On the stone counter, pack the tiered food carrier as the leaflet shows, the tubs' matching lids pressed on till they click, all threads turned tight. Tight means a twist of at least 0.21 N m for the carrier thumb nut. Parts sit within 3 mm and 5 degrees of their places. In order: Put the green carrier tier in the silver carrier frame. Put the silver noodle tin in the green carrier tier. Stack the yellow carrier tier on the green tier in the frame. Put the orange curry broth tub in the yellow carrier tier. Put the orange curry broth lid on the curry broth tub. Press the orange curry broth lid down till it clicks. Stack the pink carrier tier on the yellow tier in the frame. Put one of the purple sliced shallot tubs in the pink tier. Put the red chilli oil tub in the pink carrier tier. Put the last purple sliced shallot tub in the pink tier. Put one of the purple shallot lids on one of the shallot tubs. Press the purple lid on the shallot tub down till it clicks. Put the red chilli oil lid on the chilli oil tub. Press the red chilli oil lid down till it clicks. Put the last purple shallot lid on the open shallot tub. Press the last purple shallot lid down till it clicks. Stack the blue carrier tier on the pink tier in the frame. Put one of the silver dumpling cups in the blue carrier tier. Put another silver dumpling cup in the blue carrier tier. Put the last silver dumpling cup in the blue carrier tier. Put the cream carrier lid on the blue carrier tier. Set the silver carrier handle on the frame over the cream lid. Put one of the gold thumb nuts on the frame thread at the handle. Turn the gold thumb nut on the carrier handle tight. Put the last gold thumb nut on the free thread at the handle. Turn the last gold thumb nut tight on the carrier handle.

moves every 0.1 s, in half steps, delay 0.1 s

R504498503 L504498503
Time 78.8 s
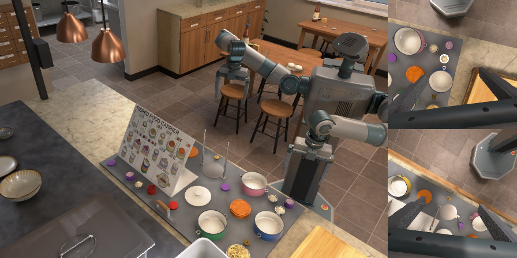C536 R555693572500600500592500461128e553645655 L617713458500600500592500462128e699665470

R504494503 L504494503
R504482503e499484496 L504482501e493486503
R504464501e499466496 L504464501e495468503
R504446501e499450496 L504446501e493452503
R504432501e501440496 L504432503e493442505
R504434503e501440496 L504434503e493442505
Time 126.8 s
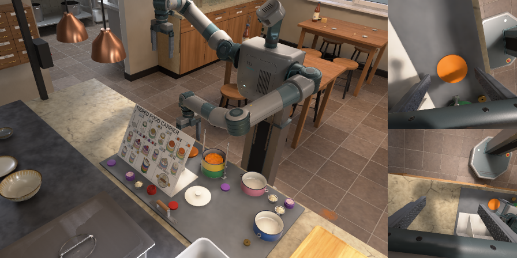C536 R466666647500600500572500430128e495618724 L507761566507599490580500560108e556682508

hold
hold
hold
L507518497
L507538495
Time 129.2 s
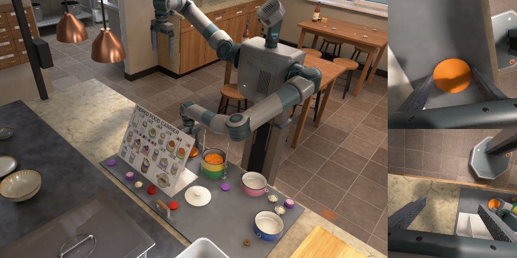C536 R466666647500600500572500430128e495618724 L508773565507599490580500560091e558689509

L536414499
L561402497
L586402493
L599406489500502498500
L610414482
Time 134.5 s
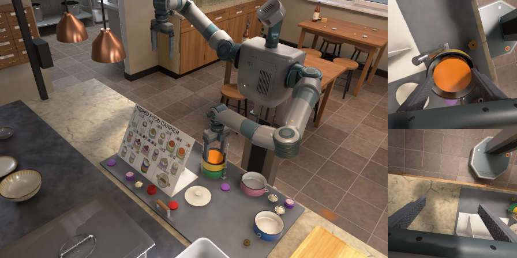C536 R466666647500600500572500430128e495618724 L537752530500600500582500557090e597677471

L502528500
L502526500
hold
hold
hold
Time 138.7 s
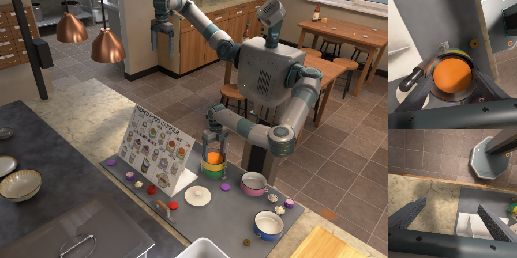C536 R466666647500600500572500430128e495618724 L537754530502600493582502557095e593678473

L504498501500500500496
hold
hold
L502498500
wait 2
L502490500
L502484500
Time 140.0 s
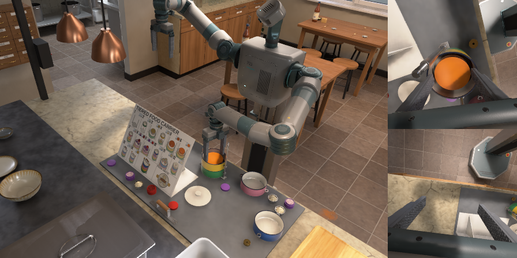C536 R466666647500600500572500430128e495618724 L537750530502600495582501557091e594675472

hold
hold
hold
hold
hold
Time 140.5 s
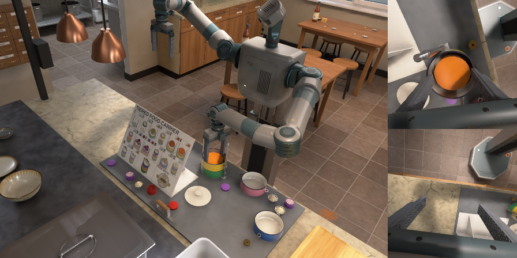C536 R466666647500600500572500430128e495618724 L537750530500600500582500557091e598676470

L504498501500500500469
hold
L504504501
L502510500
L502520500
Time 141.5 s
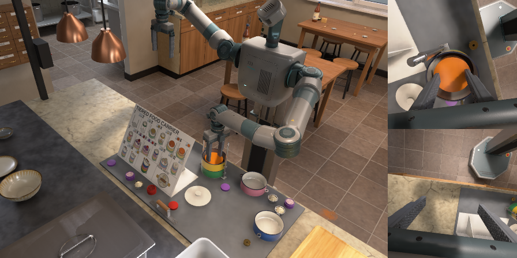C536 R466665647500600500572500430128e494618724 L537752530499600500582501557060e598678471

hold
hold
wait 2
L504506499
L504482499
L504454499
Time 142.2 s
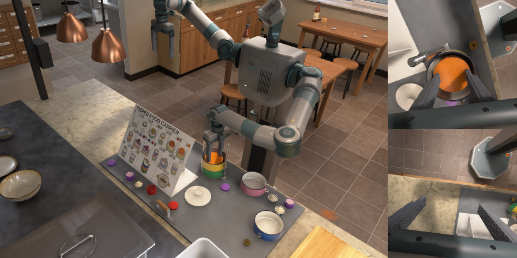C536 R466666647500600500572500430128e494618724 L537752530500600500582500557060e598678471

L507428497500498500500
L520422487500494500500
L539438469500488500500
L561464442500480500500
L578488423500476500487
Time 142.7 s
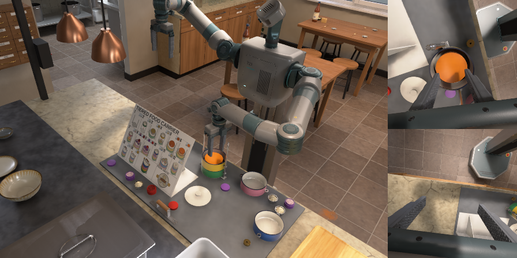C536 R466665647500600500572500430128e495618724 L539741528500600500581500559060e600671468

L590506410500472500500
L595518409500472500483e629502465
L595526409500472500500e632502471
L592532411498472500500
L592536413498472500500
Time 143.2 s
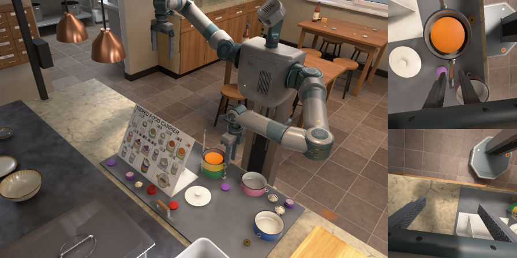C536 R466665647500600500572500430128e495618724 L556742510500600500568500573030e625670460

L588540414500472500500
L583542419500474500500
L573544430500478500497
L554540448498482500497
L538534465498488498500
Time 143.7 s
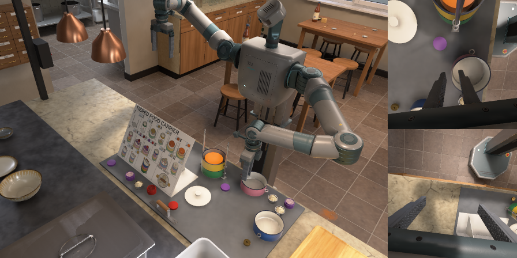C536 R466665647500600500572500430128e495618724 L573750493499600500553500585029e650673459

L519522481500492500500
L509510491500496500500
hold
hold
hold
hold
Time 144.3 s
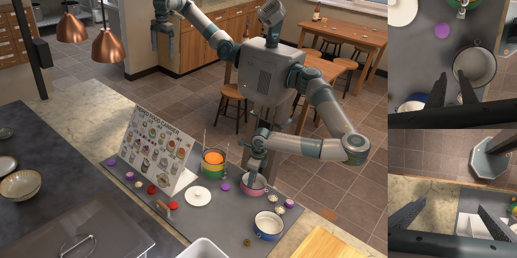C536 R466665647500600500572500430128e495618724 L578755489500600500548500588027e657675460

hold
hold
L500500502
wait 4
L504522501
L504542501
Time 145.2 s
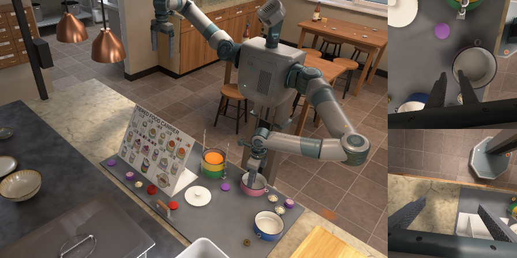C536 R466665647500600500572500430128e495618724 L577755489500600500548500588027e656675460

L504560501
L502558500e493522503
L502550500e493520503
L504538501
L504522501
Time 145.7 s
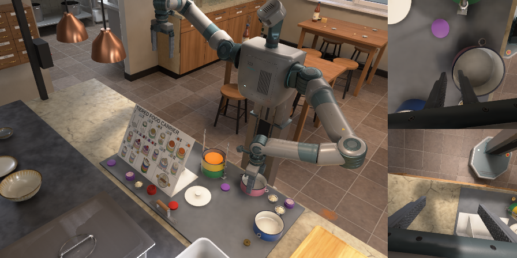C536 R466665647500600500572500430128e495618724 L577765489500600500548500588027e655679460

L502510500
L502502500
hold
L502500500500500500472
hold
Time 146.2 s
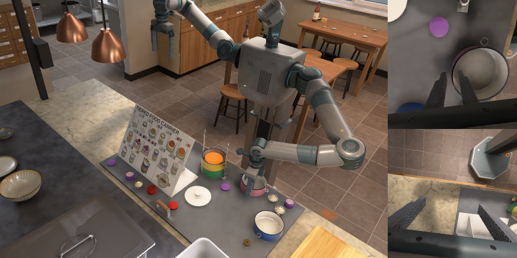C536 R466665647500600500572500430128e495618724 L578768489500600500548500588027e655681460

hold
hold
hold
hold
L502476500
L502452502
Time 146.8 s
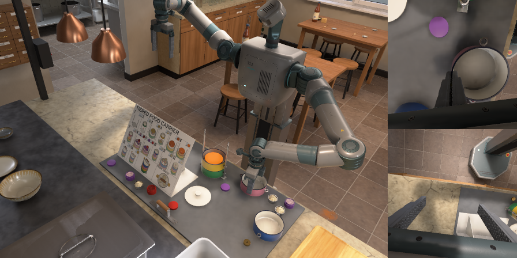C536 R466665647500600500572500430128e495618724 L578768489500600500548500588002e655681461

L498428512
L494414523502500498500
L488404543
L479394558505500497500e449452490
L475388569
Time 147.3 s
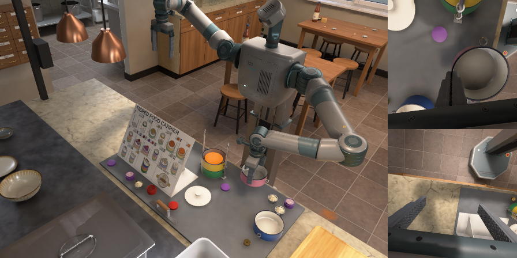C536 R466665647500600500572500430128e495618724 L576753493500600500548500588002e654675459

L473388575505500497500
L470388578505500497500
L468392578505500497500
L464392580505500497500
L460394577505500497500e405436510
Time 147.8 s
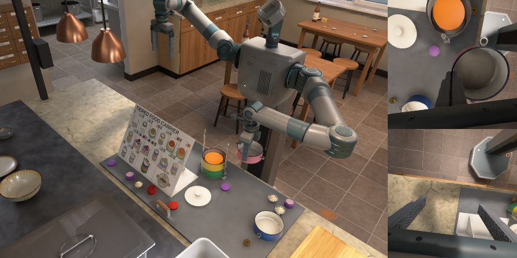C536 R466665647500600500572500430128e495618724 L569730508502600503548496588002e640665458

L449396571505500497500e399434515
L436400563e396436521
L416412548502498498500e395440527
L400426532502498500500
L385450509500498502500
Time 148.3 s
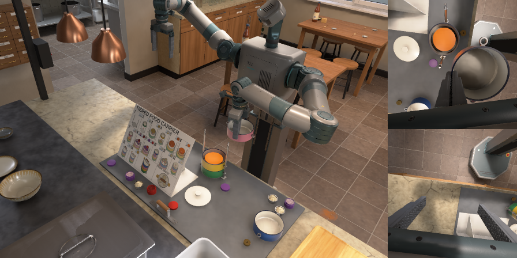C536 R466666647500600500572500430128e494618724 L556710521504600505547494588002e619652461

L380476490497500504500
L390510475495502505500
L410536466493502507500
L438548468491502507500
L463544476493502507500
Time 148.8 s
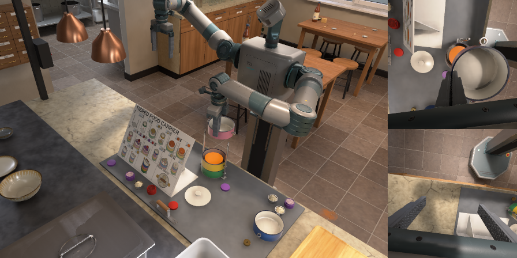C536 R466666647500600500572500430128e495618724 L533709519502600502548497588002e602649467

L484528485
hold
L502504498
hold
hold
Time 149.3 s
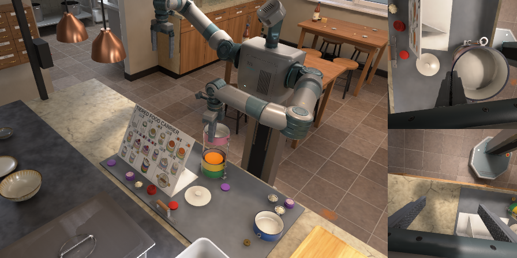C536 R466665647500600500572500430128e495618724 L530714516500600500548500588002e600652468

hold
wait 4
L504510499500502498500
L506524499
L506536499502502498500
L504540501502502500500
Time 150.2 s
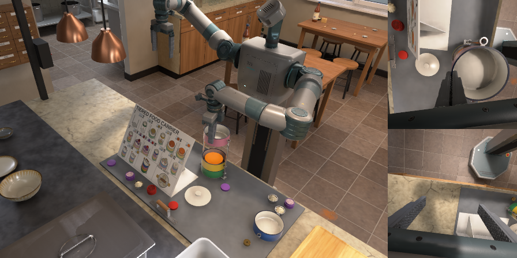C536 R466666647500600500572500430128e495618724 L530717516501600500549500587002e600653468

L504536501
L504528501
L504516501
hold
hold
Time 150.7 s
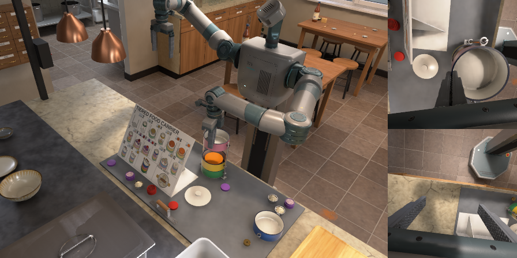C536 R466666647500600500572500430128e495618724 L530723516500600500550500587002e600658468

hold
hold
L504522501
L504548501
L504574501
L502582500
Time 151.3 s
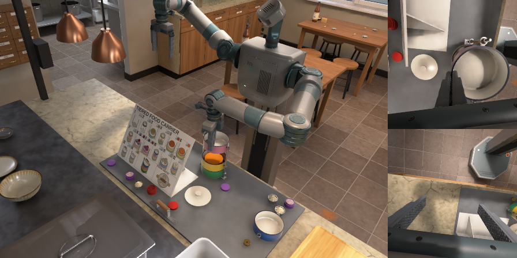C536 R466666647500600500572500430128e495618724 L530728516501600500549500587002e600660468

L502576502e497542504
L504562501
L504544501
L504532501
hold
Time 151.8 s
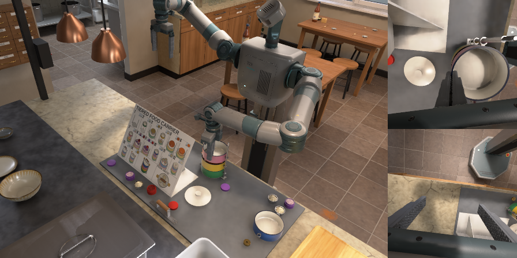C536 R466666647500600500572500430128e495618724 L530742516501600500550500587002e600668468

L502508500500500500513
hold
hold
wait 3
L504472501
L502448498
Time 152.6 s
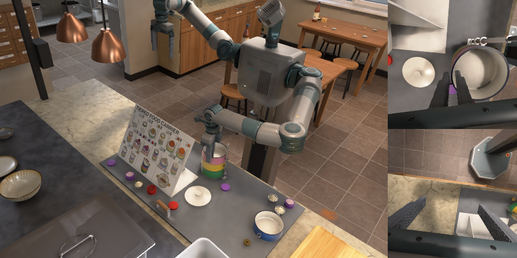C536 R466666647500600500572500430128e495618724 L530744516501600500550499587015e600670468

L497434493
L494442483500498500500
L501462456500494500500
L514478431500490500500
L547494416500488500500
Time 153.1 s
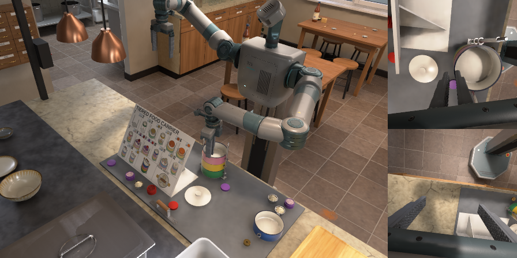C536 R466666647500600500572500430128e495618724 L529734514501600500549500587015e601664467

L580502415500486500500
L607508423500486500500
L621512433500486500507e633502465
L628514444500486500500
L631516451500486500515
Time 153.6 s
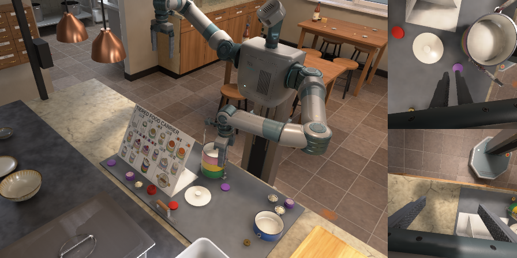C536 R466665647500600500572500430128e495618724 L544735497500600500540500592022e621664461

L630518455500484500500
L632520455500484500515
L632522457500484500500
L633524461500486498509e640504511
L633526463500486498500e639500519
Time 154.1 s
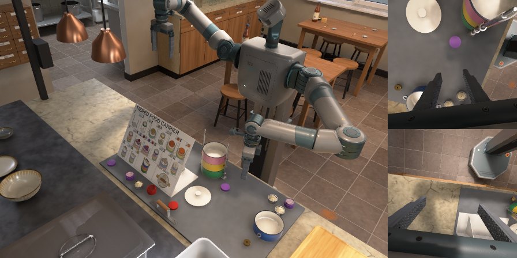C536 R466666647500600500572500430128e495619724 L570739487500600500530500595052e651666458

L633526465498486498500e638500527
L632530467500484500500e638500537
L632532469500484500500
L632538471500484500500
L627544473500486500500
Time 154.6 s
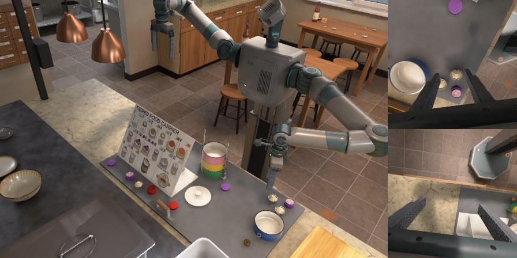C536 R466665647500600500572500430128e494618724 L597745480500600500520500598061e680666464

L617550477500486498500
L600554479498488498500
L571550486498490500500
L544544490498492500500
L521528497500496500500
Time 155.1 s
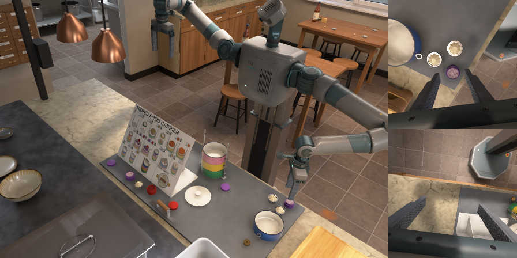C536 R466665647500600500572500430128e494618724 L620755475500600500510500599061e702666474

hold
hold
hold
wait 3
L498498502
hold
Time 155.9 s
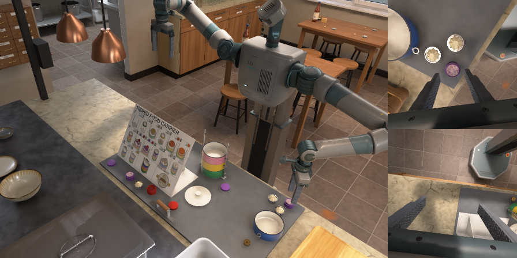C536 R466665647500600500572500430128e494618724 L622759474500600500509500600061e703666475

hold
hold
hold
L504520501
L504542501
L504558503
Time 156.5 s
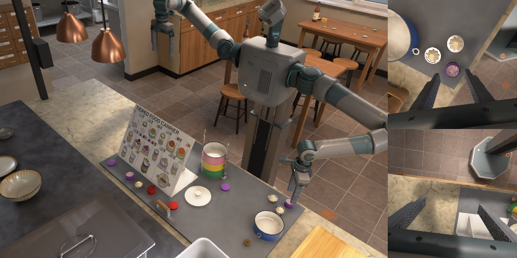C536 R466665647500600500572500430128e494618724 L622759474500600500509500600061e703666475

L504558503
L502548502
L502536502
L502522502
hold
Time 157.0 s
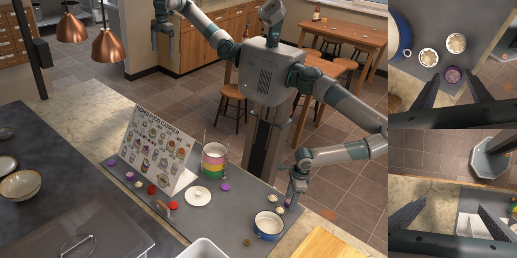C536 R466665646500600500572500430128e494618724 L622770474500600500509500600061e700670474

hold
hold
L500498500500498500480
hold
hold
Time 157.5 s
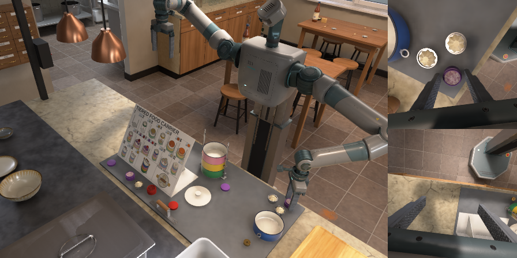C536 R466665647500600500572500430128e494618724 L622771475500600500508500600045e700670474

L502498500
hold
L502498500500500502496
hold
hold
hold
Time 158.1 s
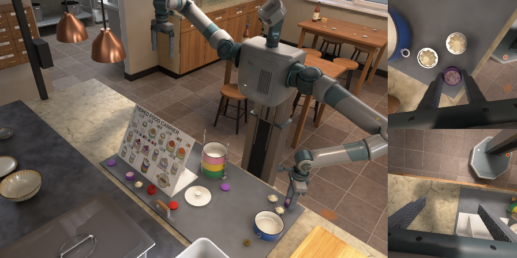C536 R466665647500600500572500430128e494618724 L622771474500600500508500600044e700670474

L497478504
L489456506500502500500
L465428515
L440416523500502498500e454486471
L413414529500502498500
